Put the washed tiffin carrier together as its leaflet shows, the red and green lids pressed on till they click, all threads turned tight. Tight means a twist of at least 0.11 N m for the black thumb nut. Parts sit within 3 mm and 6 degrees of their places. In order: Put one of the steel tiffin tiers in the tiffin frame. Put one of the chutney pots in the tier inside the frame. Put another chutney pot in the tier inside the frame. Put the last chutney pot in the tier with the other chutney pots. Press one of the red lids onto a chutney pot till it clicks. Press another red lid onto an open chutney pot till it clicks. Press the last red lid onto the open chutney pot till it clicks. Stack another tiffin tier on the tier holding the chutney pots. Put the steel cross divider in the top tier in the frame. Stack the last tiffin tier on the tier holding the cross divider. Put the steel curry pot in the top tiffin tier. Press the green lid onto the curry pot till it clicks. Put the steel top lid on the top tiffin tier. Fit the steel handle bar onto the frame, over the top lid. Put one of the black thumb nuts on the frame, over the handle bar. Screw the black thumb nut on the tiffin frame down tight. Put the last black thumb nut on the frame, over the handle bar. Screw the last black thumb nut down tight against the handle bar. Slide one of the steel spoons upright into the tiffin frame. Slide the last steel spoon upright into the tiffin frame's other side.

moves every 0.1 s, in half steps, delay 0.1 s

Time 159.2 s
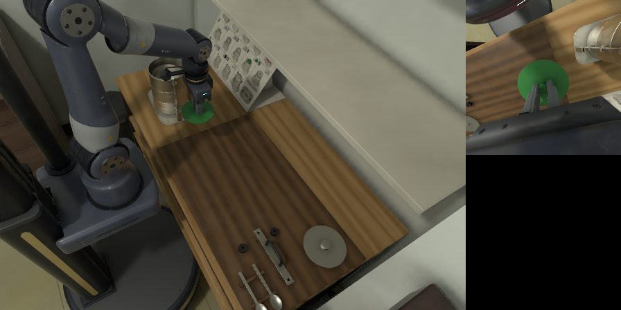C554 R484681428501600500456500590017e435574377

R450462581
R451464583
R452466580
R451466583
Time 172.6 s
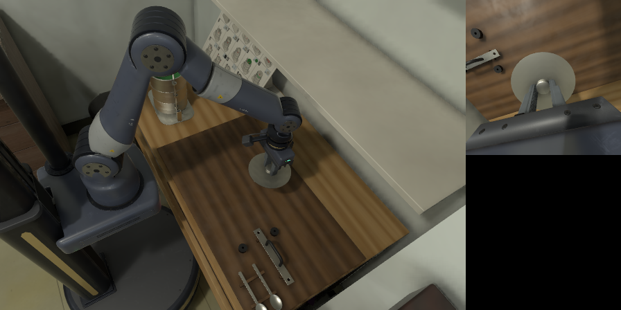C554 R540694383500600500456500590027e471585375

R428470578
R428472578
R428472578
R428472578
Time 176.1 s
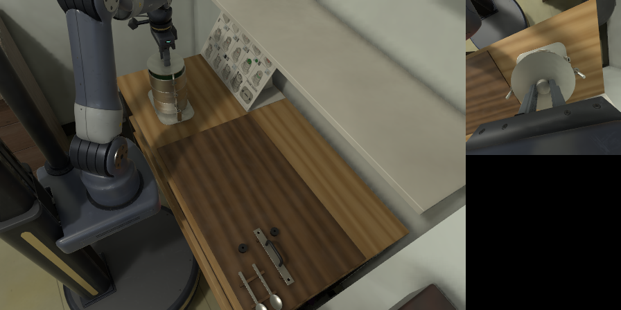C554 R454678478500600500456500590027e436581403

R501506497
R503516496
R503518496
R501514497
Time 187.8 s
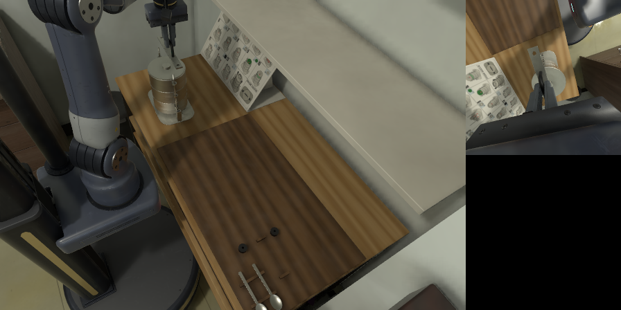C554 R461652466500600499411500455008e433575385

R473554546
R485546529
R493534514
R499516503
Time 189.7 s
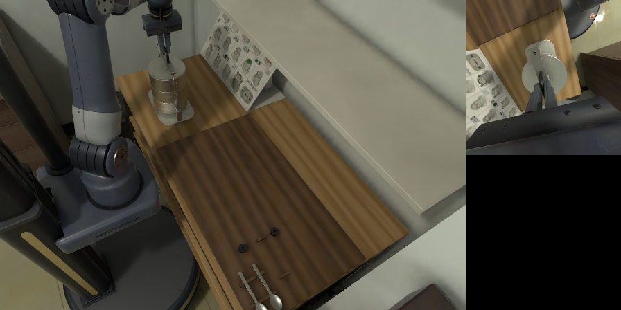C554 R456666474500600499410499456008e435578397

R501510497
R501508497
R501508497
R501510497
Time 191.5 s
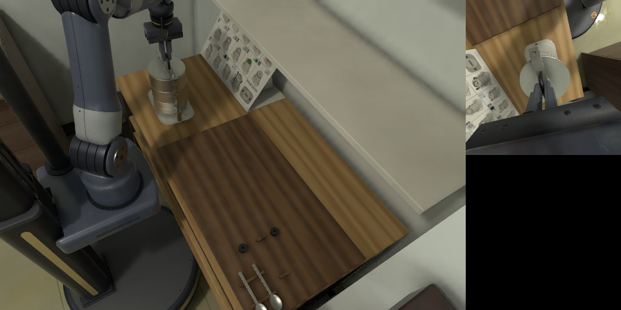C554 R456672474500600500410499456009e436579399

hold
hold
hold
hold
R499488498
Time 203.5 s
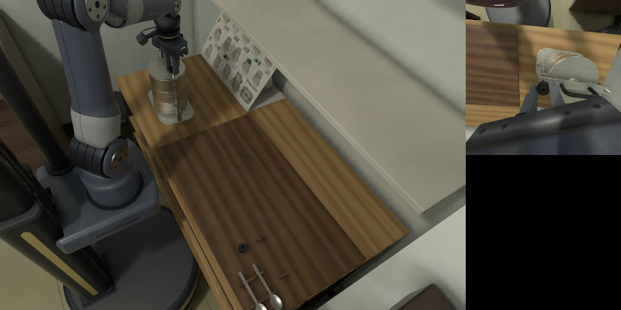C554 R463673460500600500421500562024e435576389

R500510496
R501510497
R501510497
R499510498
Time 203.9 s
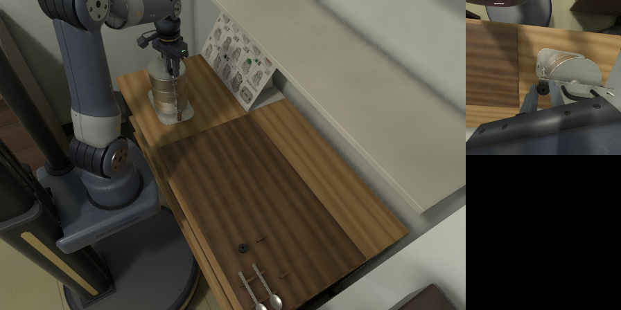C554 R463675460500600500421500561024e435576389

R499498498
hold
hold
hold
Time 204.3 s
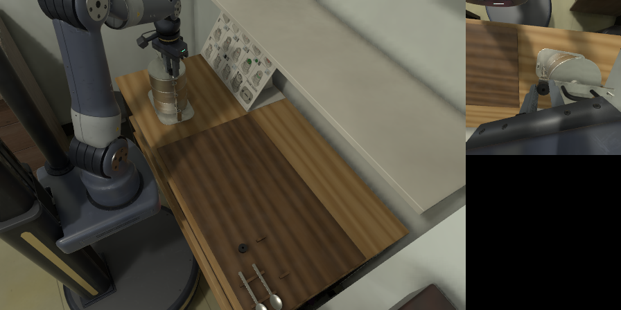C554 R463675460500600500421500561024e435576389

hold
hold
R501500497
R501502497
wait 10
R501504497
hold
hold
R499502498
hold
hold
R502504499
hold
R502502499
R503502496
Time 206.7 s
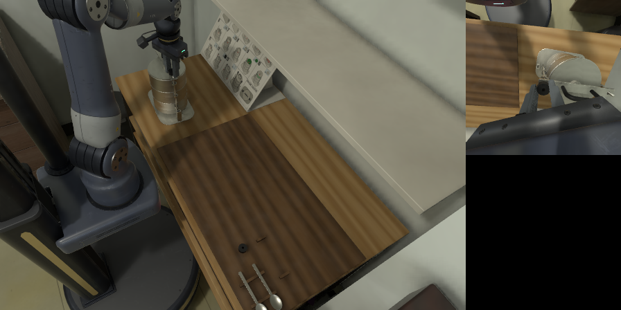C554 R463675460499600500421500561024e435576389

hold
R500504496
hold
R497502495
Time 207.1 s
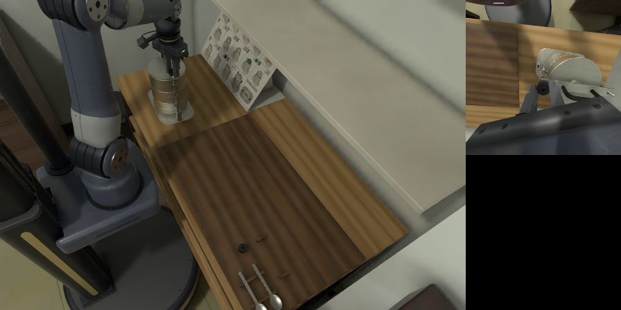C554 R463675460500600501421499561024e435576389

R496502495
R495504498
R496504502
R499502503
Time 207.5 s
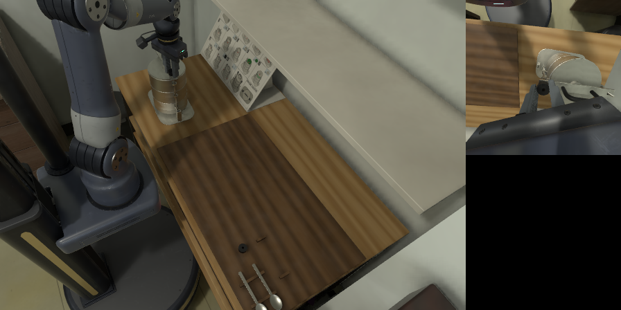C554 R462675459500600500421500561024e435576389

R499502503
R502504504
R504502503
R504502500
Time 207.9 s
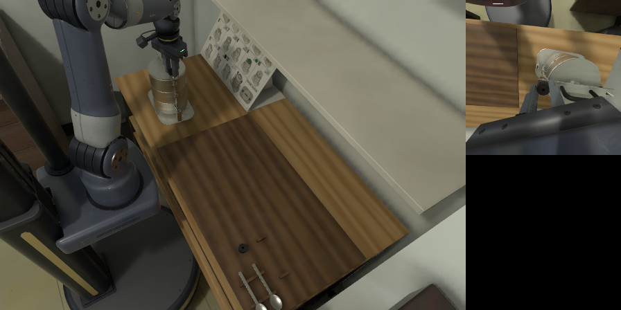C554 R462675460500600500421500561024e435577390

R505504497
R502502499
hold
R497502499
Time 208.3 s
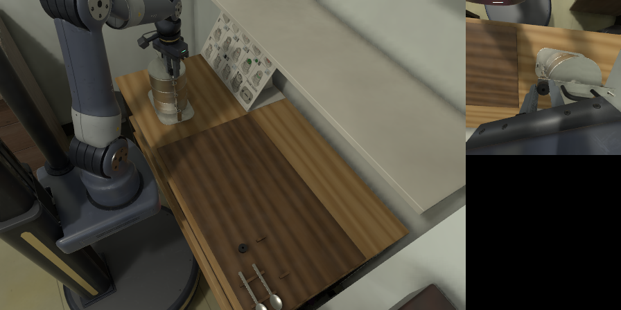C554 R463676460499600500421500561024e436577390

R499504498
hold
R499502498
R499504498
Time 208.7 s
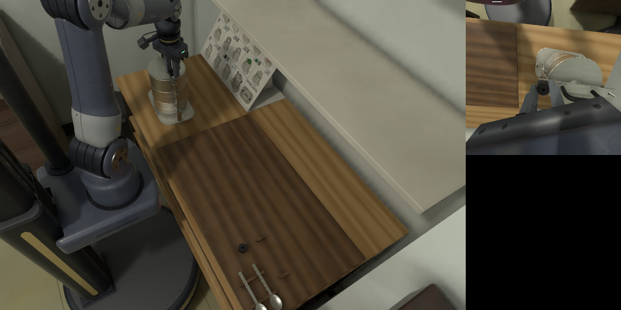C554 R463676460500600500421500561024e436577390

R501504497
R501502497500500500500
R501502497
R500502500
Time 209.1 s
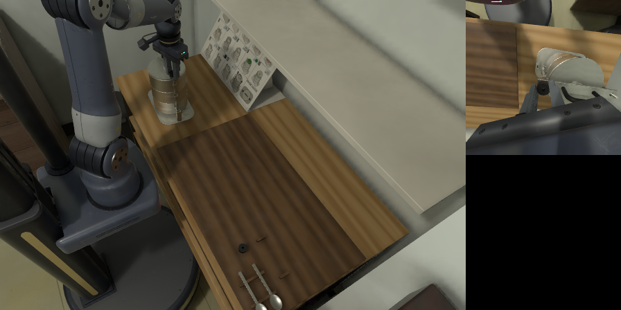C554 R463677460500600500421500561024e436577391

R500504500
R500506500
R501506497499500498500
R501504497
hold
R501502497
R501502497498500501500
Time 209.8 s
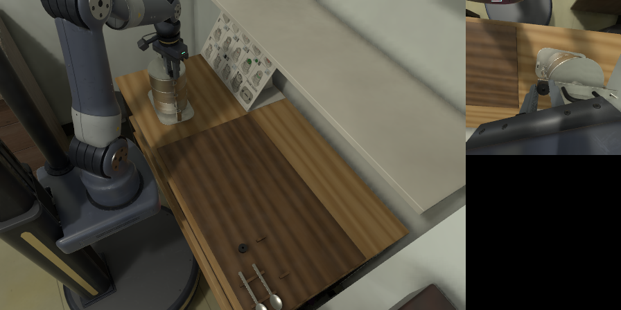C554 R463677460500600500421500561024e436577391

R501500497500500500500
hold
hold
hold
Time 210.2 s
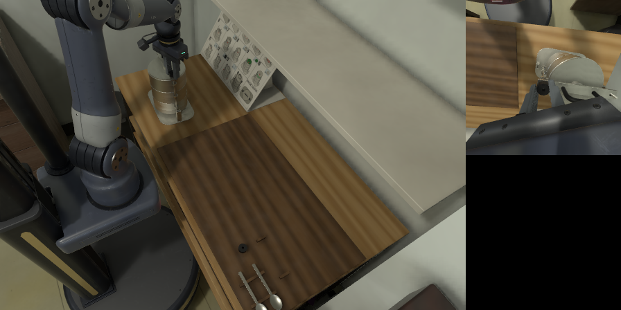C554 R463677460500600500421500561024e436577391

hold
R502500499500508500500
R501500497500542500500
R501500497500576500500
R501500497500588500500
R501500497500590500500
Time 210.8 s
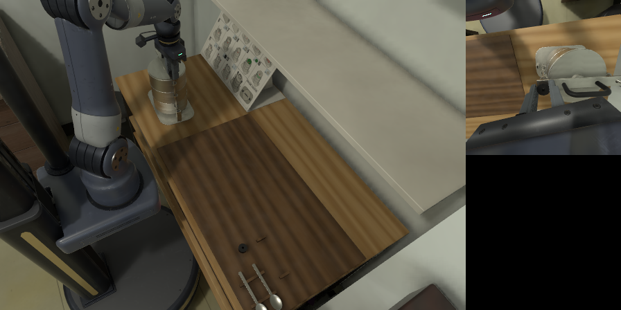C554 R463677460500600500443500582024e436577391

R501502497501590502500
R501502497501592502500
R501500497499576503500
R501500497501552502500
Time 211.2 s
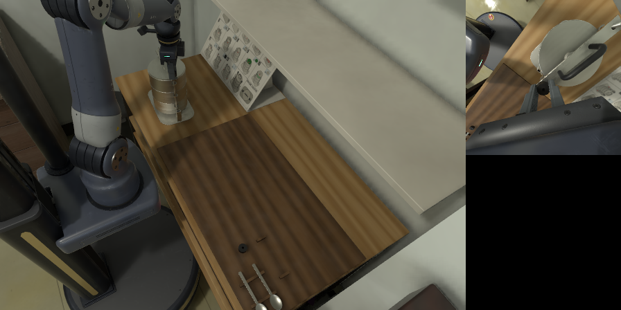C554 R463677460500600500509500600024e436577391

R501502497500536500500
R501502497500530500500
R501500497500530500500
R501500497500530500500
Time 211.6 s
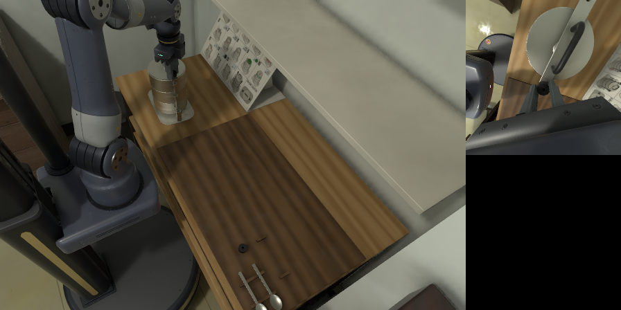C554 R463677460500600500540500591024e436577391

R501502497500534500500
R501500497501556502500
R501500497501578502500
R501502497500588500500
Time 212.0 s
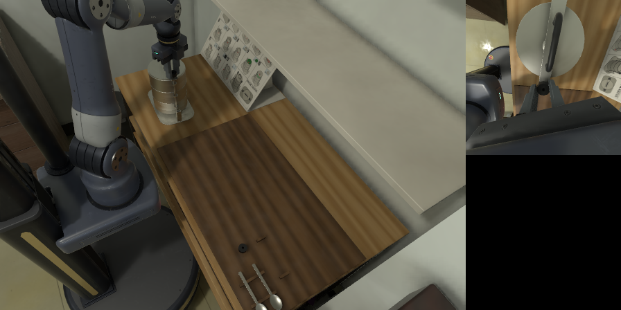C554 R463677460500600500567500574024e436577391

R500502496498590501500
R500500496499590503500
R500500496501588502500
R500502496501572502500
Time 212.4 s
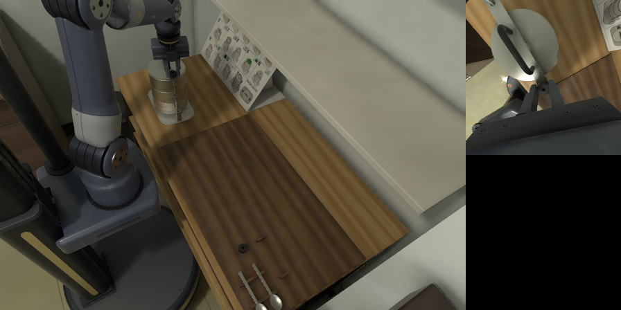C554 R463677461500600500600500507024e436577391

R498502496499538503500
hold
hold
R501498497500500500500
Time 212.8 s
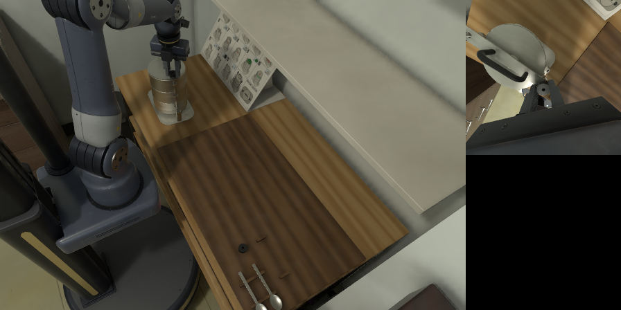C554 R463677461500600500598500482024e436577391

hold
hold
hold
R501498497500500500500
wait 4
R501500497501498502510
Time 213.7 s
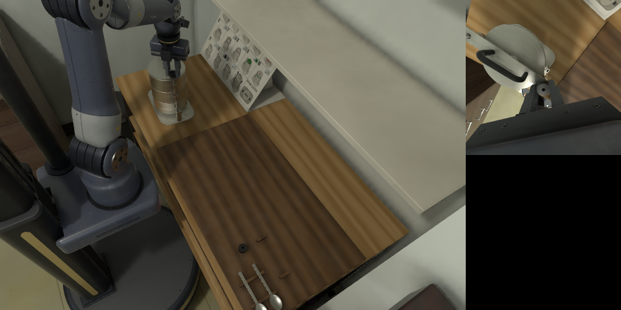C554 R463677461501600500598499481024e436577391

R498500496501488502509
R498500496501452502500
R499500498500414500500
R502500499500398500500
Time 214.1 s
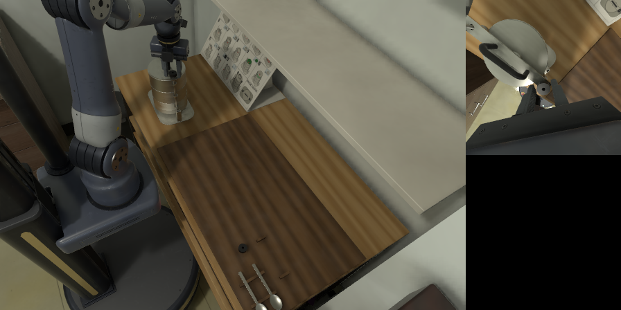C554 R463678460500600500600500498033e436577391

R500500500500394500500
R501498497502394499500
R501498497502392499500
R501498497500390500500
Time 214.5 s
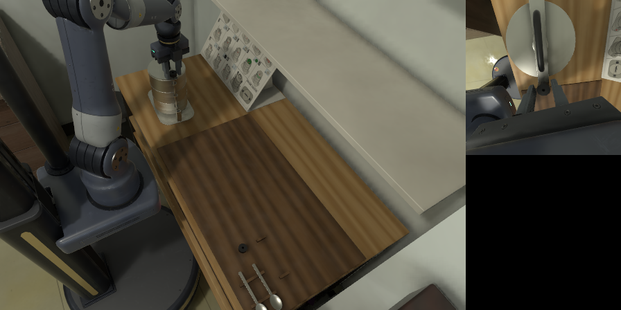C554 R463678460500600500564500577033e436577391

R499500498500392500500
R499500498502390499500
R499500498501394497500
R502498499499394498500
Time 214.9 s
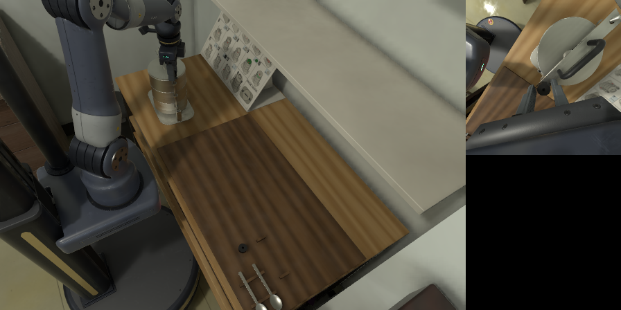C554 R463678460500600500496500600033e436577391

R502498499500390500500
R501500497500394500500
R499500498500392500500
R499498498500392500500
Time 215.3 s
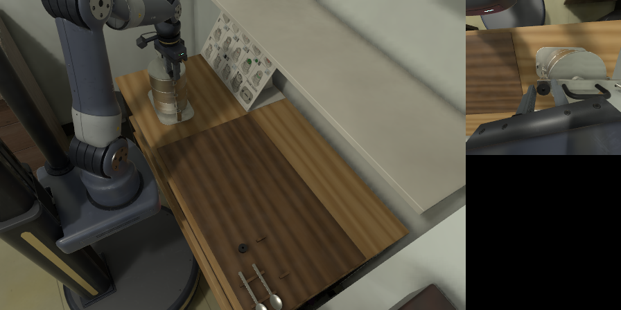C554 R463678460500600500425500566033e436577391

R502498499502390499500
R501500497502392499500
R501500497499392498500
R499498498499392498500
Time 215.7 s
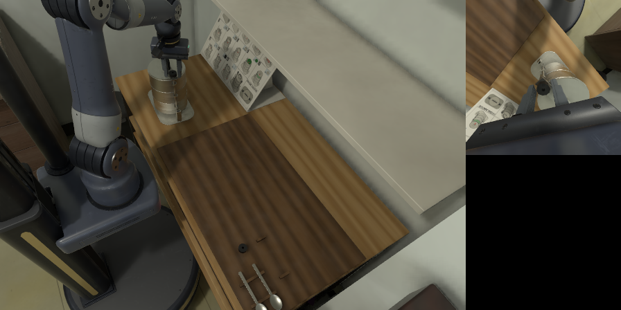C554 R463678460500600500401500490033e436577391

R500498500502392499500
R502500499502390499500
R501500497499392498500
R499500498499390498500
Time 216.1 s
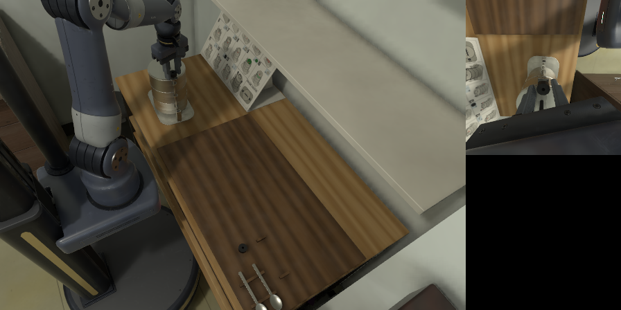C554 R463678460500600500440500420033e436577391

R499498498500394500500
R501498497500392500500
R501498497502394499500
R499500498502392499500
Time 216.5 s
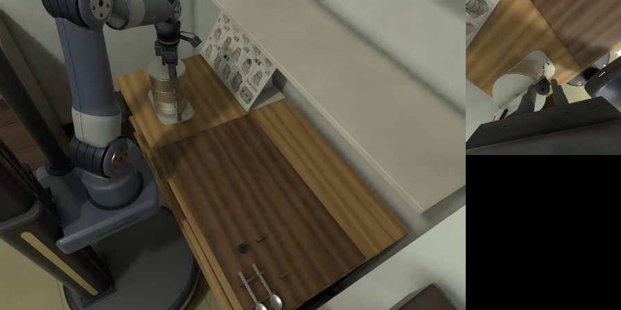C554 R463678460500600500519500402033e436577391

R499500498500400500500
R502500499500436500500
R502498499
hold
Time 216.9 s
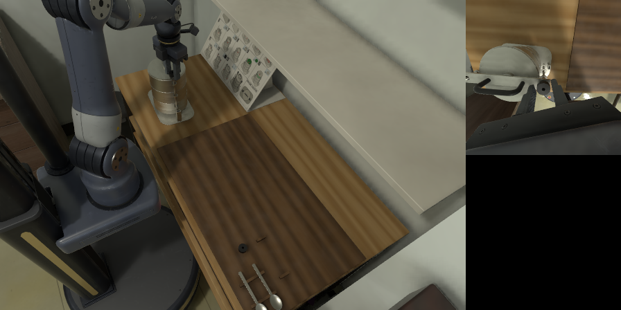C554 R463678460500600500576500435033e436577391

hold
R501500497500502500467
hold
R499500498500502500500
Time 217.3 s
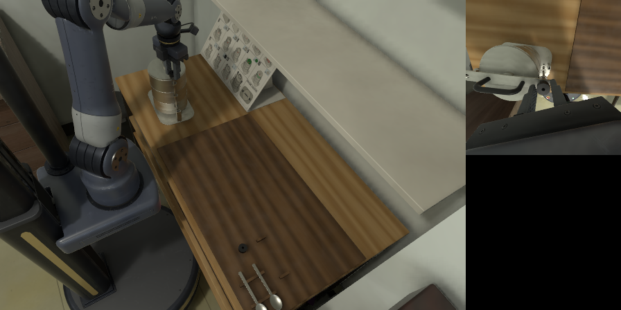C554 R463678460500600500576500435026e436577391

R499498498500510500500
R499498498500546500500
R499498498500584500500
R501498497501602502500
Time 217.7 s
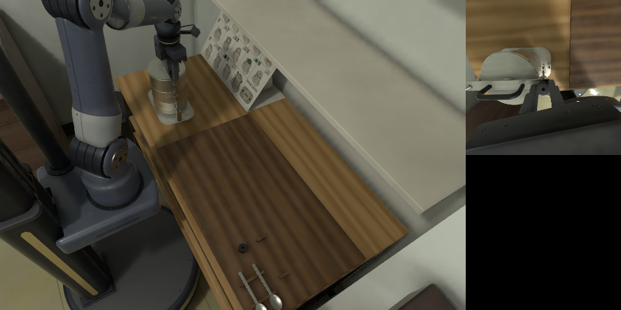C554 R463678460500600500558500419024e436577391

R501498497501606502500
R501498497500608500500
R501498497501610502500
R501498497501610502500
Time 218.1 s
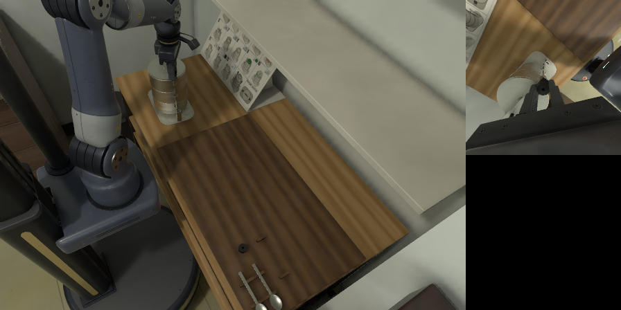C554 R463678460500600500482500402024e436577391

R501498497501602502500
R501498497501580502500
R501498497500550500500
R501498497500538500500
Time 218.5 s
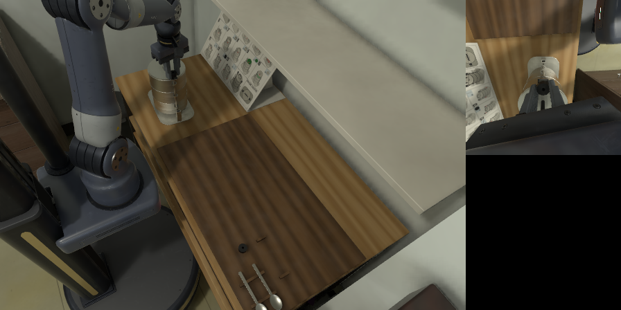C554 R463678460500600500425500434024e436577391

R501498497501536502500
R501498497500536500500
R501498497500540500500
R501498497500566500500
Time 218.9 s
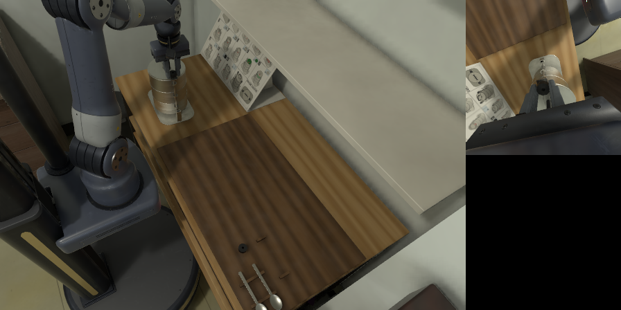C554 R463678460500600500408500462024e436577391

R501498497500592500500
R501498497501604502500
R500498496501606502500
R498498496501610502500
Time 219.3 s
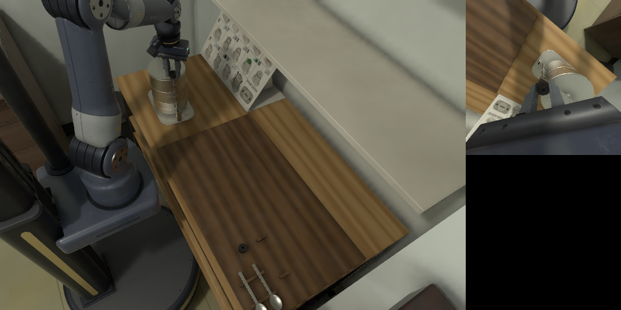C554 R463678460501600500403500526024e436577391

R498498496501610502500
R498498496501608502500
R498498496501608502500
R498498496501606502500
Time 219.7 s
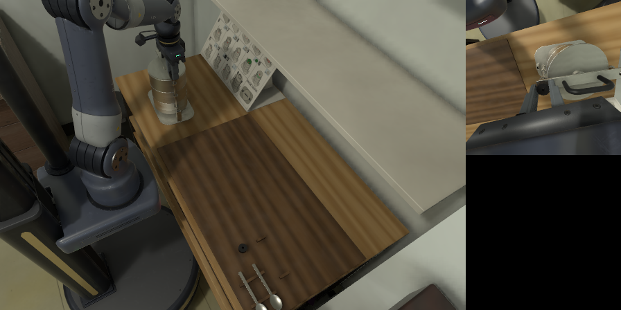C554 R463678460501600500454501589024e436577391

R499498498501606502500
R499498498502608504500
R499498498502606504500
R499498498501580502500
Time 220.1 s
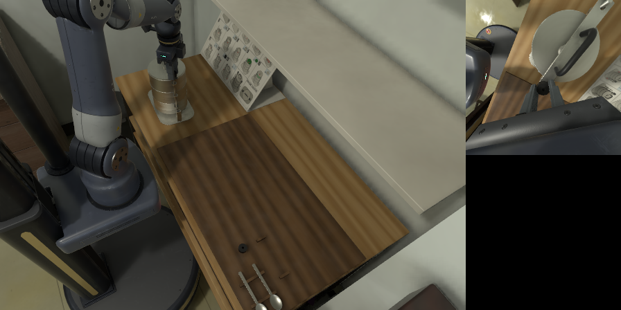C554 R463678460500600499533501595024e436577391

R499498498502552499500
R499498498502536499500
R499498498501536502500
R499498498501536502500
